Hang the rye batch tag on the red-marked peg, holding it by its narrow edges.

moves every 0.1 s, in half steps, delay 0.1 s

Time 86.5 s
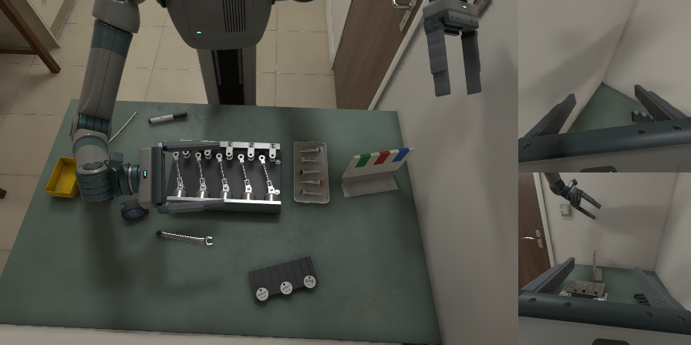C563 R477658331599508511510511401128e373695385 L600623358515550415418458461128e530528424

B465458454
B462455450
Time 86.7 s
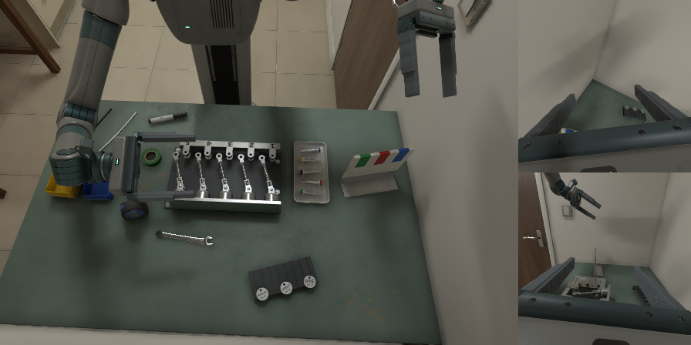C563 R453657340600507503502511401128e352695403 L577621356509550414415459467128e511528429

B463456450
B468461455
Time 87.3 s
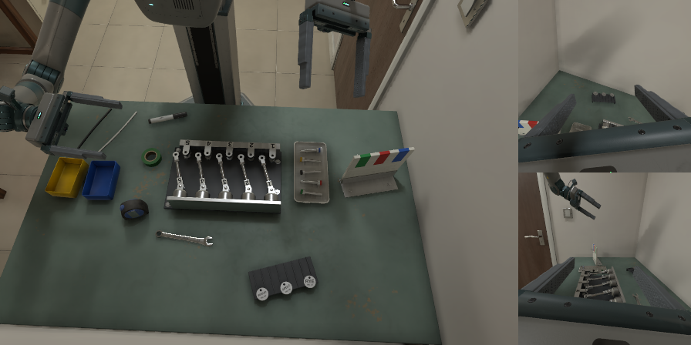C563 R411657360599507488487511401128e323695437 L537621358496550413411459480128e484529437

hold
hold
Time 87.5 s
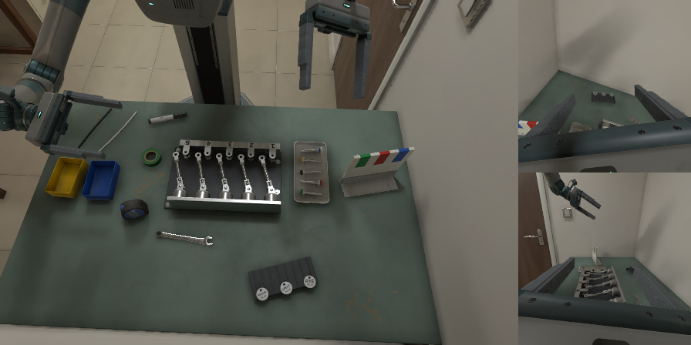C563 R413657358599507488487511401128e323695436 L539622356496550414411459480128e484529436

hold
hold
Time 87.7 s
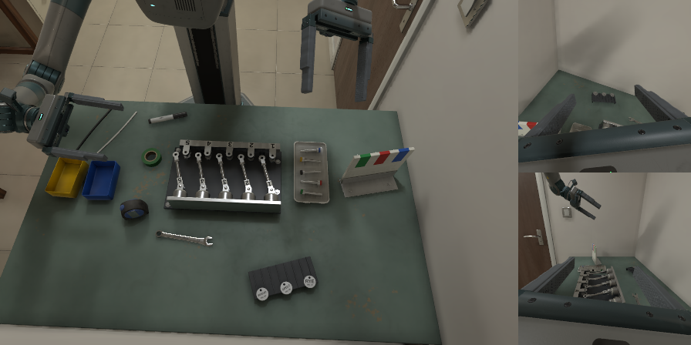C563 R413657358599507488487511401128e323695436 L538622356496550413411459480128e484528437

hold
hold
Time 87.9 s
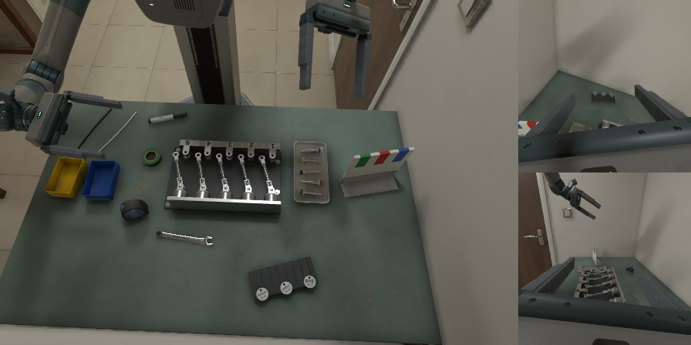C563 R412657359599507488487511401128e323695437 L538621357496550413411459481128e484528437

hold
hold
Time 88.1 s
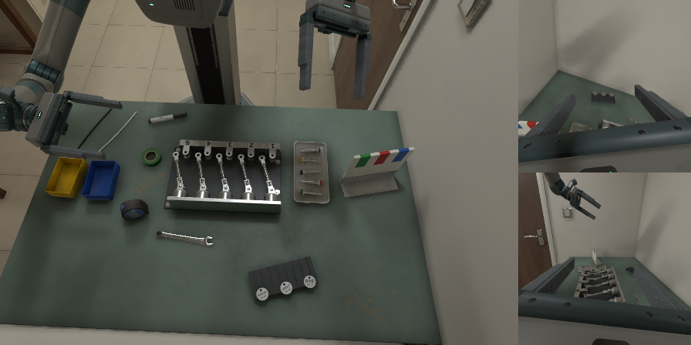C563 R412657359599507488487511401128e323695437 L538621357496550413411459480128e484528437

hold
hold
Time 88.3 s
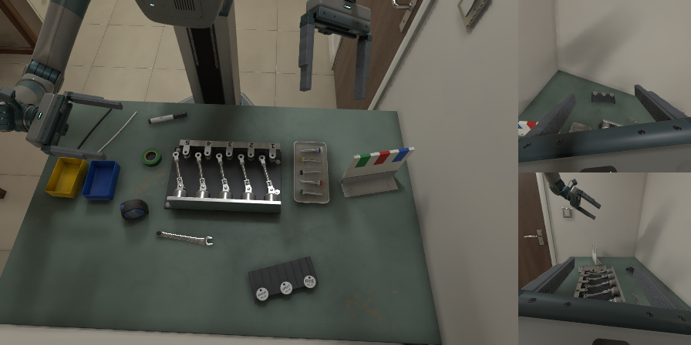C563 R412657359599507488487511401128e323695436 L538621357496550413411459480128e484528437

L500512489501502498460e486520460
L500530472502502494460e475538426
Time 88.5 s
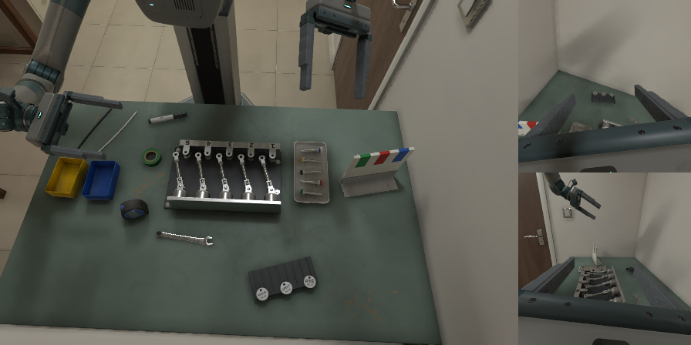C563 R412657359599507488487511401128e323695436 L538622357496550413411459481119e484529436

L499556448506506490460e476556398
L500574429507506488460
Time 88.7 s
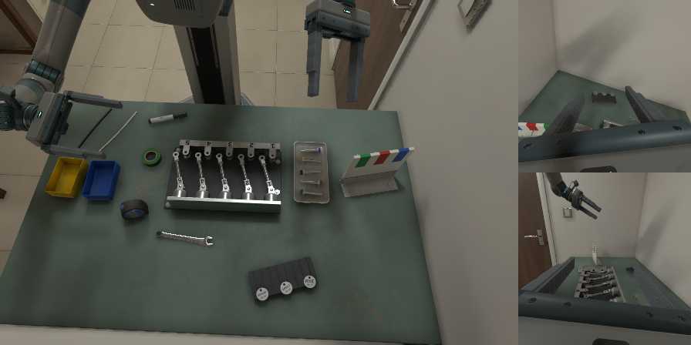C563 R412657359599507488487511401128e323695436 L538625353496551414410461481079e481533428

L501590415508508484469
L502600406509510482500
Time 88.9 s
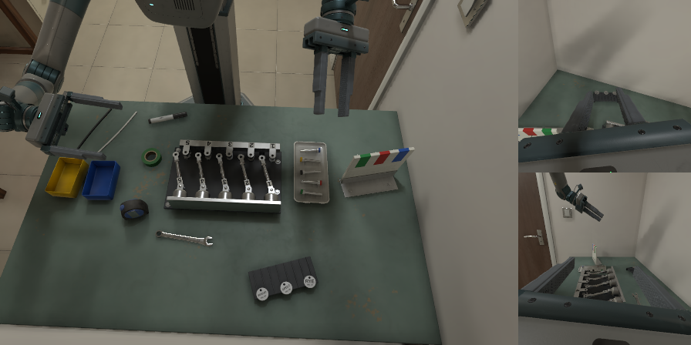C563 R412657359599507488487511401128e323695436 L538631348496553415408464482048e481536424

L500608401509512482500
L499610399509512482500
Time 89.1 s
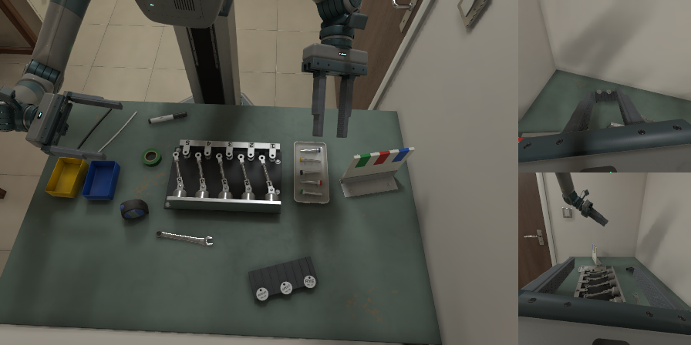C563 R412657359599507488487511401128e323695436 L538642337496556418405471485048e480546410

L500612397511510483500
L500610397512512481500
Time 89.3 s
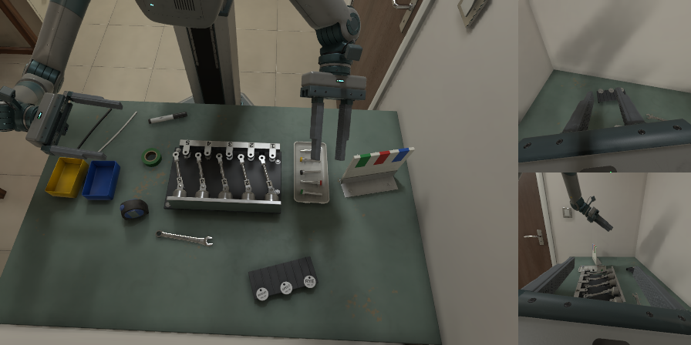C563 R412657359599507488487511401128e323695437 L538649331496558419404475487048e480550405

L499610399510512480500
L499610399509512482500e481624417
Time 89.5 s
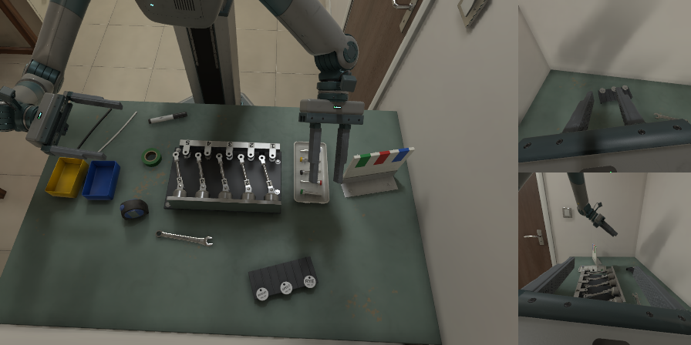C563 R412657359599507488487511401128e323695437 L538660320497562422402482490048e479563394

L499610399509512482500e476638420
L500612397511512483500e483638429
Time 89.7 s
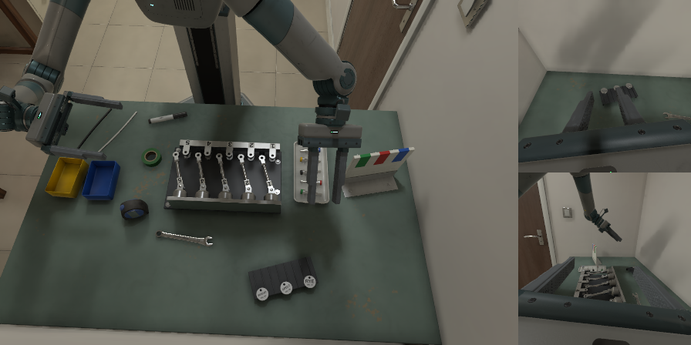C563 R412657359599507488487511401128e323695437 L538670311497565424401487493048e478573387

L499612399511512483500e488640437
L499612403509512482500e490646444
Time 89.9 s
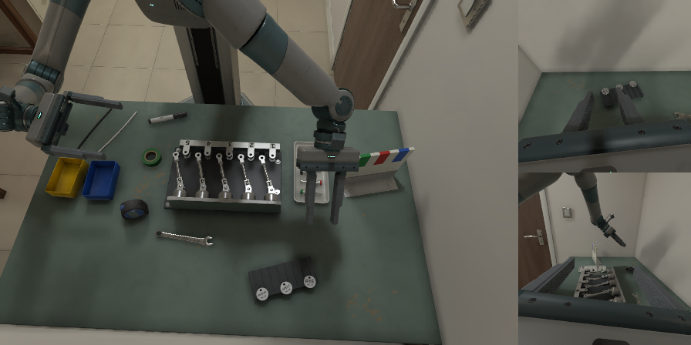C563 R412657359599507488487511401128e323695437 L537680302497568426400492496048e477584382

L499606414508512486500e497638454
L497598426504510489500e508618464
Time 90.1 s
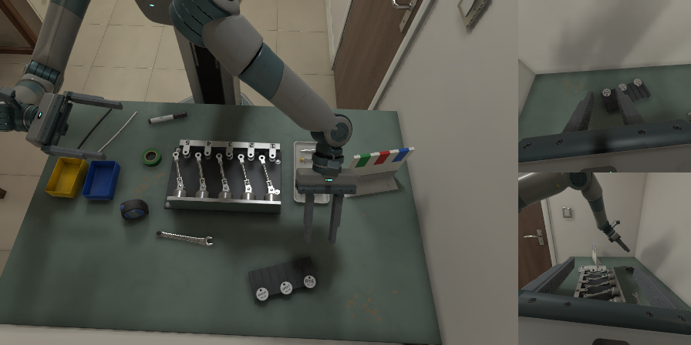C563 R412657359599507488487511401128e323695437 L537689294498570428400497500048e476596378

L499582442
L500566457500502496500
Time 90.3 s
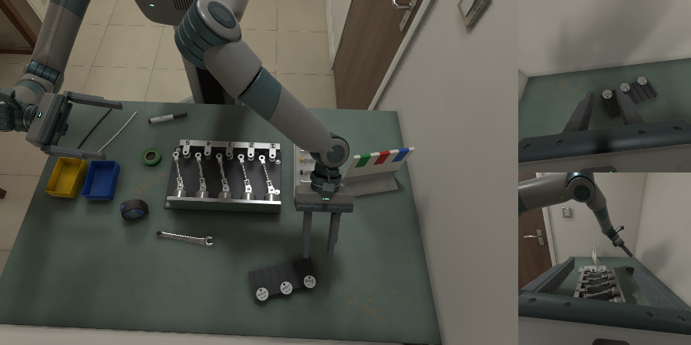C563 R412657359599507488487511401128e323695437 L537697289497571429400499502048e478604375

L500548472
L500532483e501550492
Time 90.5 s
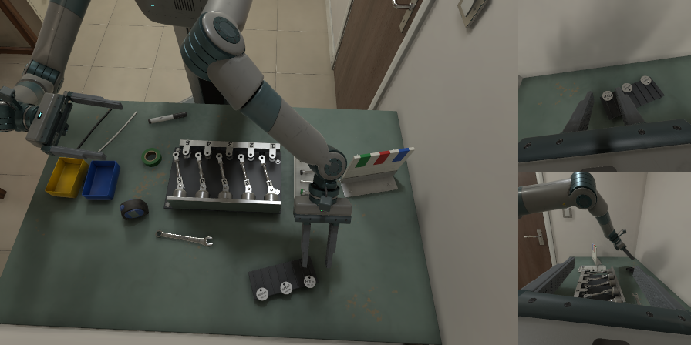C563 R412657359599507488487511401128e323695437 L537702286498571430400500503048e479609374

L500518494
hold
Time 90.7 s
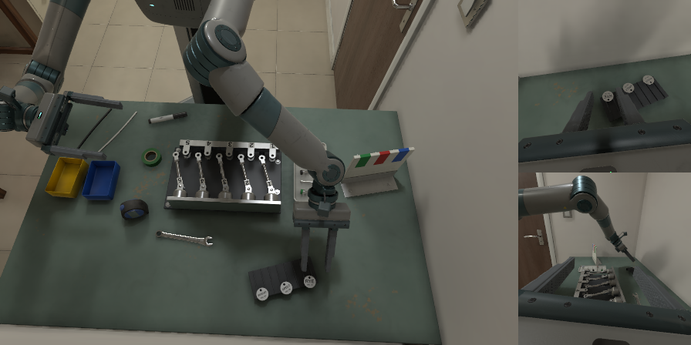C563 R412657359599507488487511401128e323695437 L537704285498571429400500503048e478612374

hold
hold
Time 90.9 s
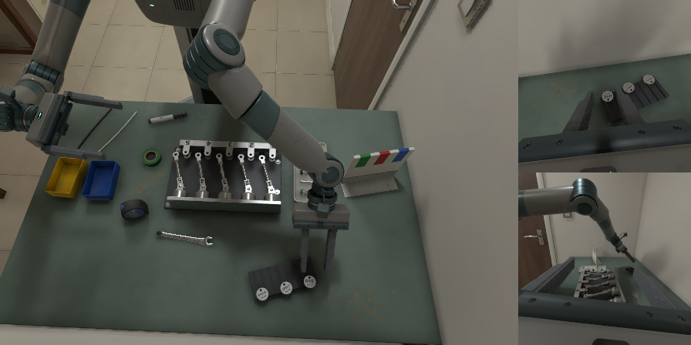C563 R412657359599507488487511401128e323695437 L537705285498571429400500503048e478612374

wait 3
L501496503
hold
hold
L499504497500500500489
L497514490
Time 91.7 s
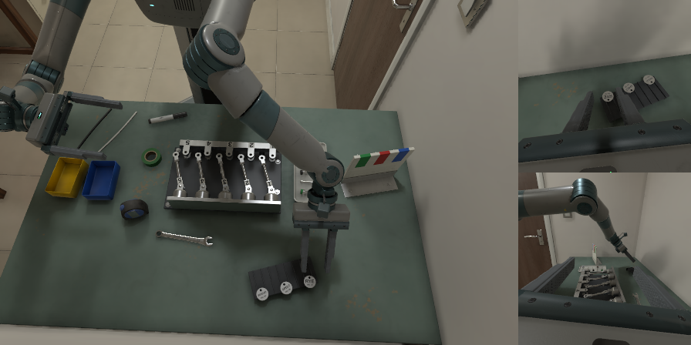C563 R412657359599507488487511401128e323695437 L537704285498571429400500502048e478612374

L495528481
L495536474
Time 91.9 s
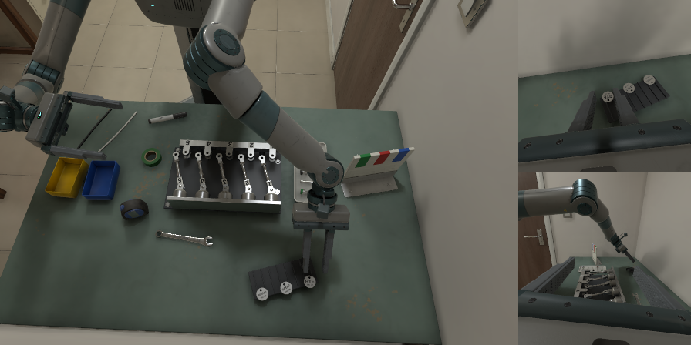C563 R412657359599507488487511401128e323695437 L537706284498571429400500502037e479614373

L496542473500498500500
L495542474e509554495
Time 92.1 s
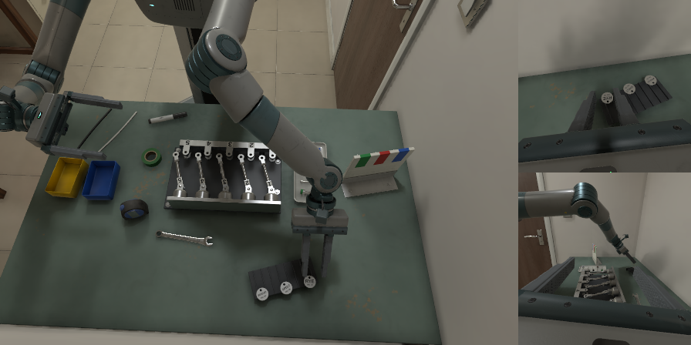C563 R412657359599507488487511401128e323695437 L536709281498571429400500503037e480618373

L495538481e499560497
L498532489e496556499
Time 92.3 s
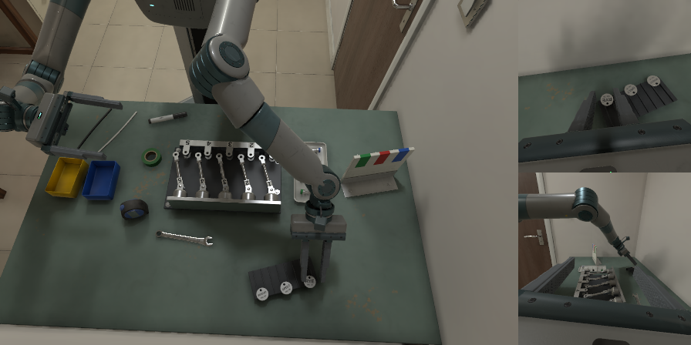C563 R412657359599507488487511401128e323695437 L536713279499571430400500502037e480622373

L497526497e501544498
L498518499e503530499
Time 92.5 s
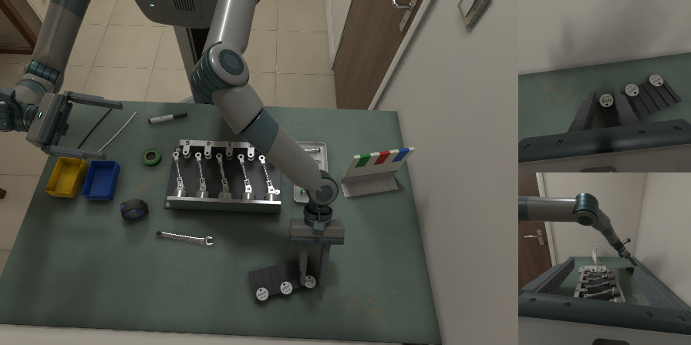C563 R412657359599507488487511401128e323695437 L536715278499571430400500502037e480624373

L499512502
L499508502
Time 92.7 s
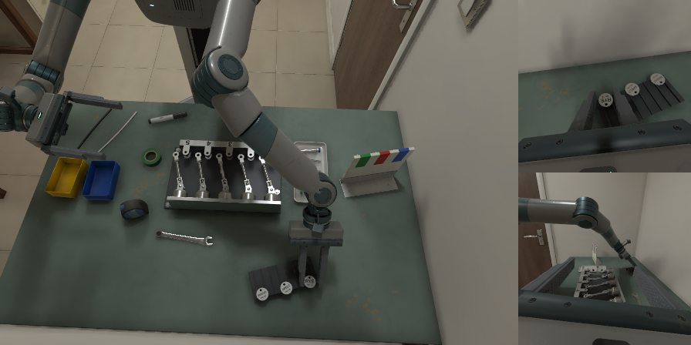C563 R412657359599507488487511401128e323695437 L536717278499571429400500502037e480627373

hold
hold
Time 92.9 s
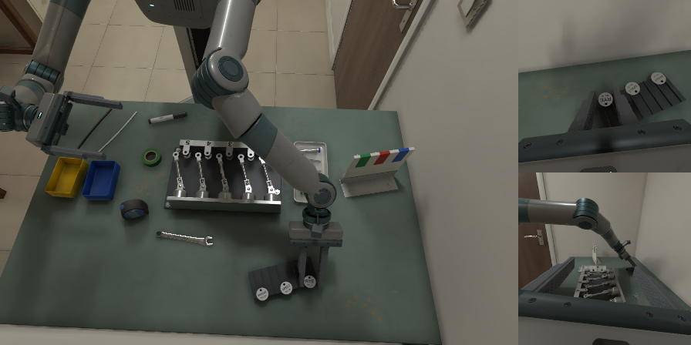C563 R412657359599507488487511401128e323695437 L536718278499571429400500502037e480628373

hold
L501498503
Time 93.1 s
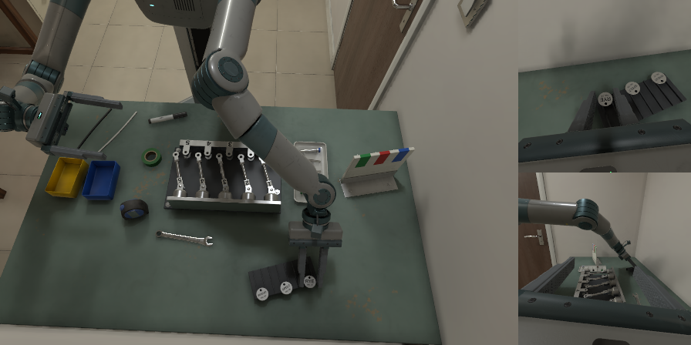C563 R412657359599507488487511401128e323695437 L536719278499571429400500502037e480628373

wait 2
L501496503500500500497
L499494502
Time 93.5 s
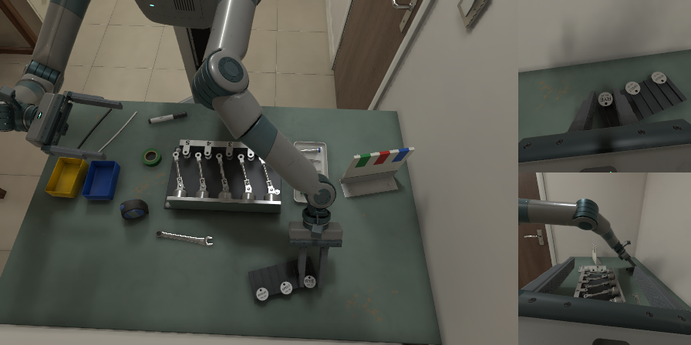C563 R412657359599507488487511401128e323695437 L536719278499571429400500502034e480628373

L499494502500500500497
hold
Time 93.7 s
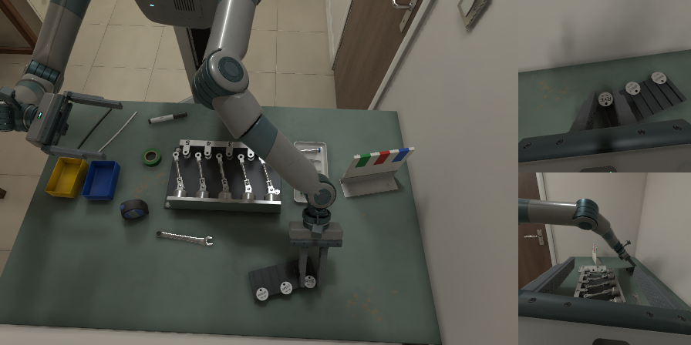C563 R412657359599507488487511401128e323695437 L536718278499571429400500502032e480628373

L500496504500500500497
hold
hold
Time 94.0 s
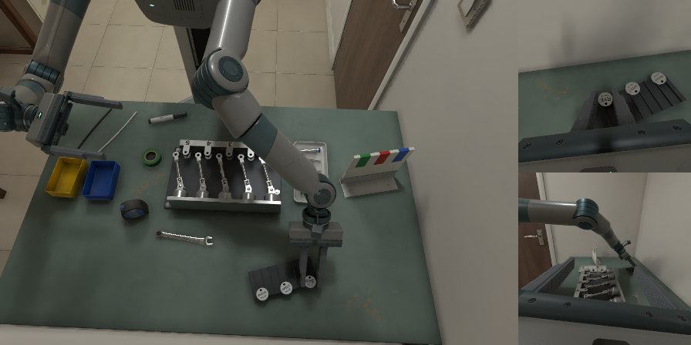C563 R412657359599507488487511401128e323695437 L536718278499571429400500502031e480627373

L499498502500500500497
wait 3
L501490503
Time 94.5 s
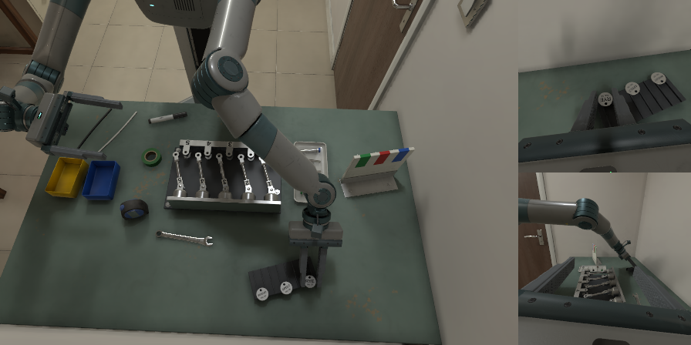C563 R412657359599507488487511401128e323695437 L536718278499571430400500502031e480627373

L501480503
L500460504
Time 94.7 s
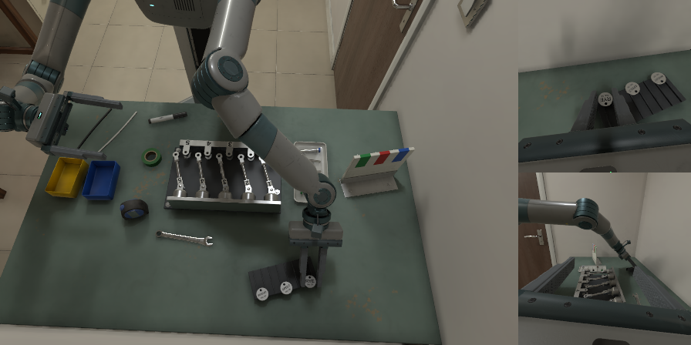C563 R412657359599507488487511401128e323695437 L536717278499571430400500502031e480627373

L501444509500504496500
L504422517501514486500
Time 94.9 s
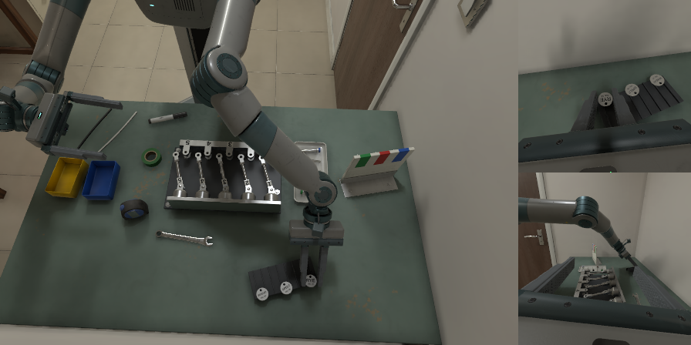C563 R412657359599507488487511401128e323695437 L536713278499571429400500502031e479624373

L509410527502526473500
L508410533503540458500
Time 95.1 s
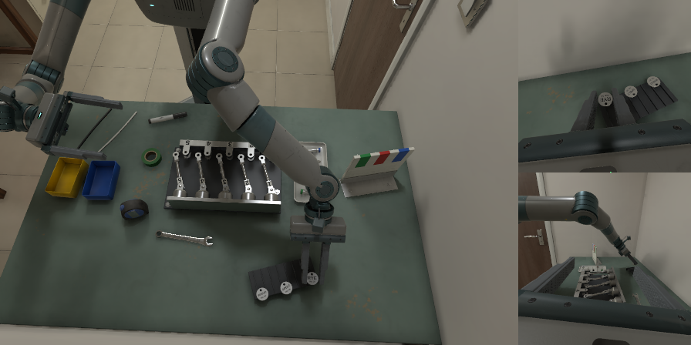C563 R412657359599507488487511401128e323695437 L537706280499571430401507508031e476620373

L507420537505550448500
L507428537507554443500
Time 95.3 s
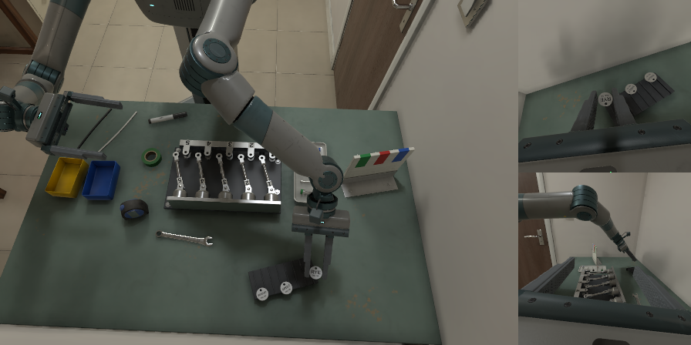C563 R412657359599507488487511401128e323695437 L537699283500572431404520521031e473617374

L507434537506556442500
L510438540507558443500e471490508
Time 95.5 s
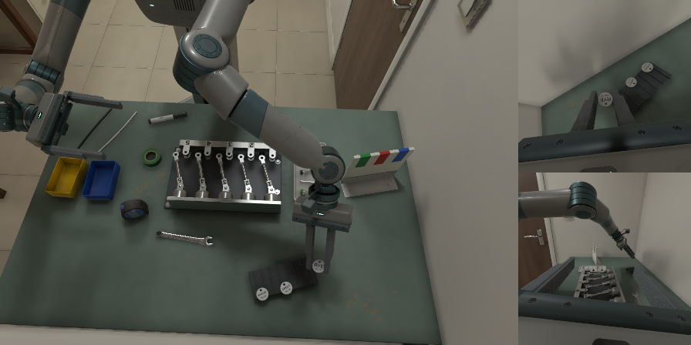C563 R412657359599507488487511401128e323695437 L538694286501573432414535537031e469617375

L510440545507558443500
L513442548507558443500
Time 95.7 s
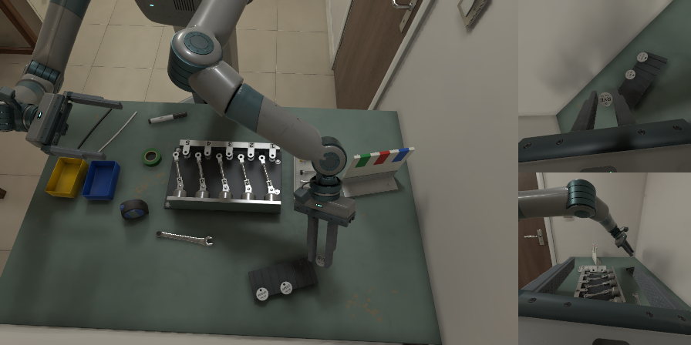C563 R412657359599507488487511401128e323695437 L539689289502574433428548551031e467615376

L516448553507560443500
L520452557509560443500
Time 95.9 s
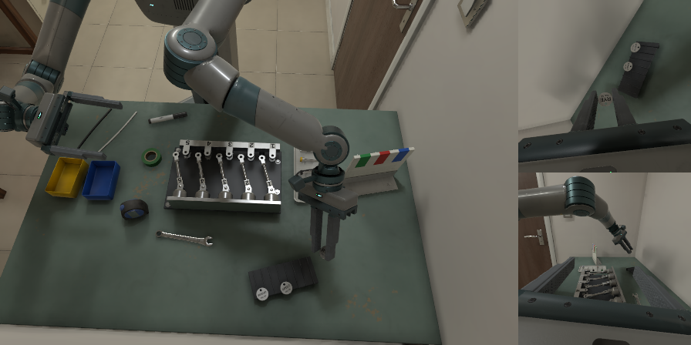C563 R412657359599507488487511401128e323695437 L539685292503575434442555560031e465615376

L523456561509560443500
L528462565510560446500
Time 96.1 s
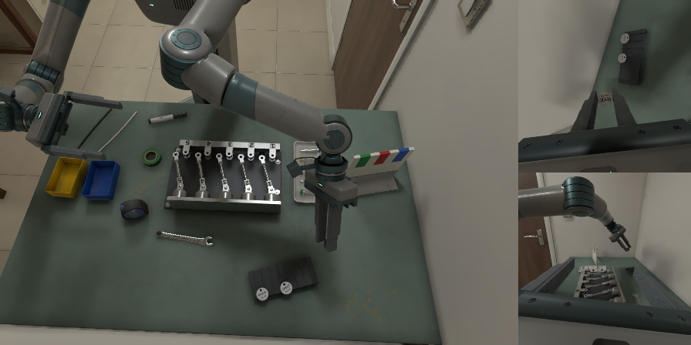C563 R412657359599507488487511401128e323695437 L542681298504576435469562572031e463616377

L531468568510560446500
L534476571510562446500
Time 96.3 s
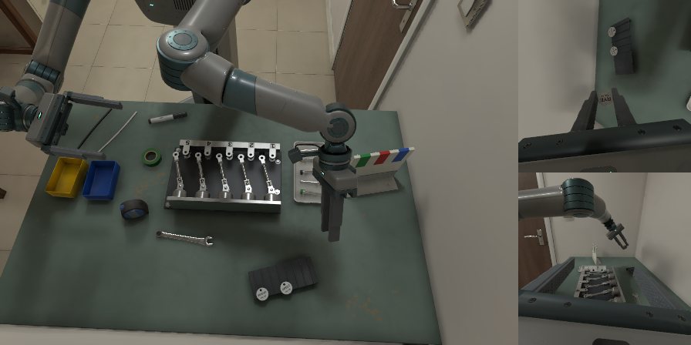C563 R412657359599507488487511401128e323695437 L544678303505577437492563577031e462618377

L535482574510562446500e503526497
L538486577512562447500
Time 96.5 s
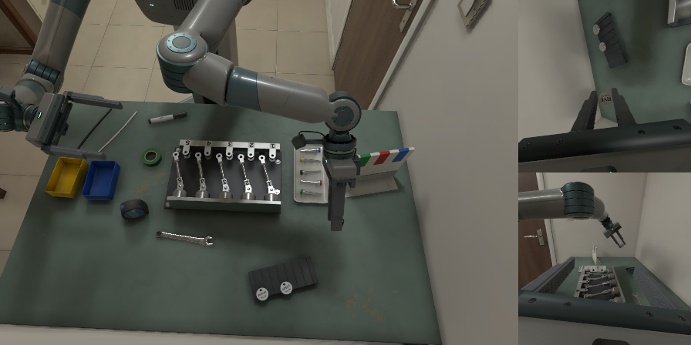C563 R412657359599507488487511401128e323695437 L546677308506578438510562578031e462619377

L542492579512562449500
L544496580512564449500
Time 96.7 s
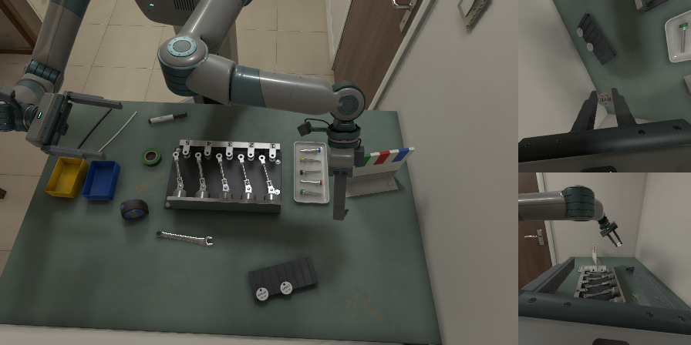C563 R412657359599507488487511401128e323695437 L550675316507579439538554575031e463622376

L547500578512564449500
L547502578513564449500
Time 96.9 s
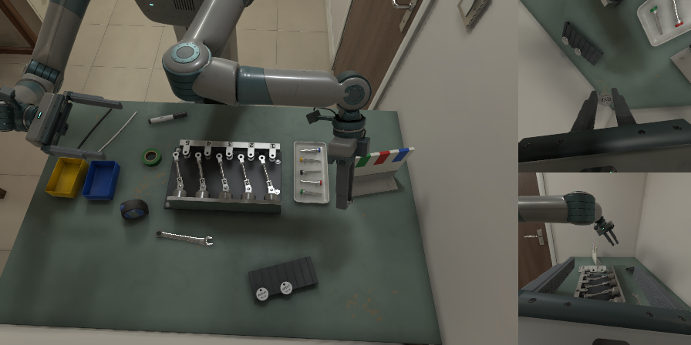C563 R412657359599507488487511401128e323695437 L553675321508580440554547570031e464624376

L547504577513564449500
L549502577513564449500e542552493
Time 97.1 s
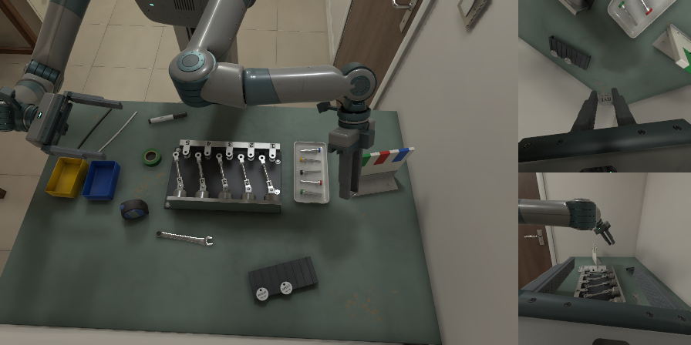C563 R412657359599507488487511401128e323695437 L558676328509581442576532557031e469631375

L550502580515564452500e548552493
L558500594514560454500e557542492
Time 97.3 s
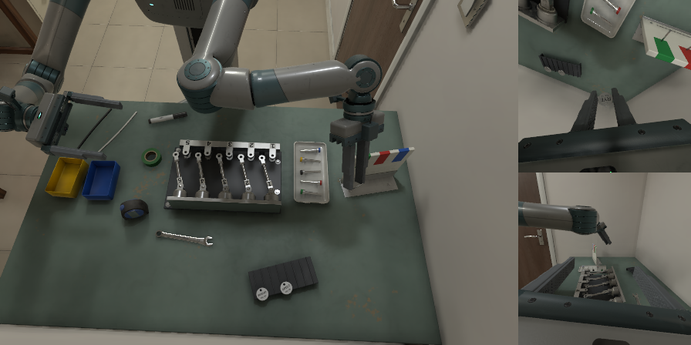C563 R412657359599507488487511401128e323695437 L562676335510581443589519542031e472635374

L565498607513552460500e566506490
L572498623508536473500e576456487
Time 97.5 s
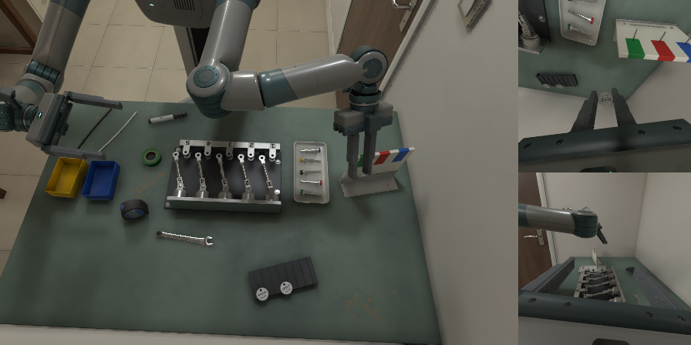C563 R412657359599507488487511401128e323695437 L567676343511582444596505527031e478637373

Re501498498 L575498632e587410487
L575500637e602392493
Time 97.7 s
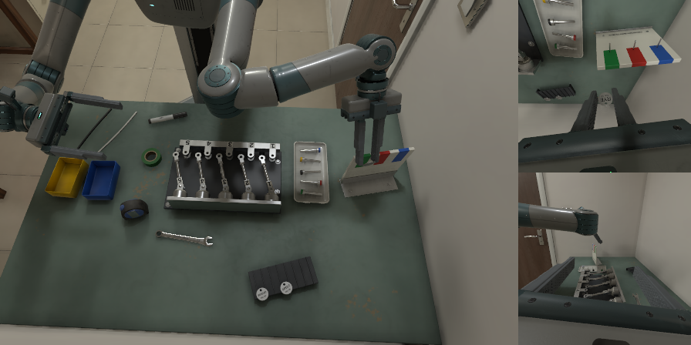C563 R412657359599507488487511401128e323695437 L574676353512582445598500520031e485631372

L573504636e611394501
L568514623e613418508
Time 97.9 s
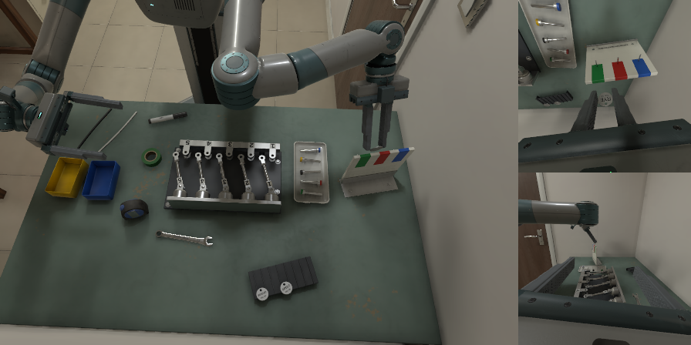C563 R412657359599507488487511401128e323695437 L579676362512582444598499519031e489626372

L562526604e604464509
L548542568e575506506
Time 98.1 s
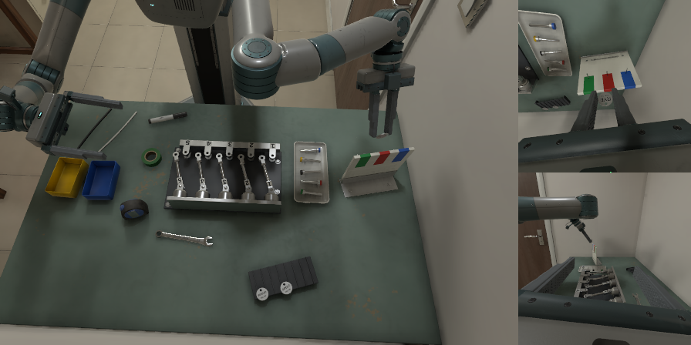C563 R412657359599507488487511401128e323695437 L585677372511582444598500519031e500618372

L536550535e548528504
L520546510
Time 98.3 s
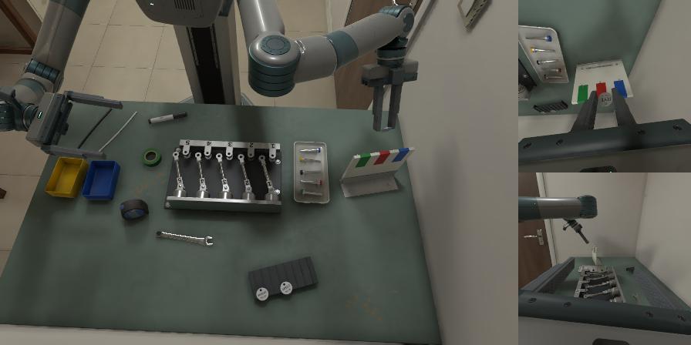C563 R413657359599507488487511401128e323695437 L590682378511582445598500519031e510618373

L509534499
L501516496
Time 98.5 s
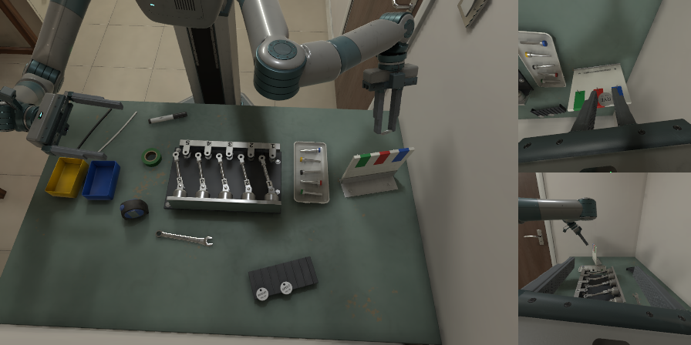C563 R413657359599507488487511401128e323695436 L591686378511583445598500519031e511620373

L498506499
hold
